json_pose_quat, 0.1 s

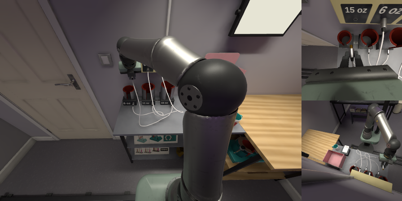R 568 255 1153, 48 7 -88, 13 -99 0, 17. Base. Head -1 43. Camera 15 149 1470, 73 -1 -68, -1 -100 0
{"arm": {"position": [0.568, 0.255, 1.153], "rotation": [0.018, -0.967, -0.063, -0.248], "gripper": 0.017}, "base": [0.000, 0.000, 0.000], "head": [-0.015, 0.750]}

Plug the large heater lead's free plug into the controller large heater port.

{"arm": {"position": [0.607, 0.250, 1.159], "rotation": [0.005, -0.967, -0.012, -0.253], "gripper": 0.000}, "head": [-0.017, 0.751]}
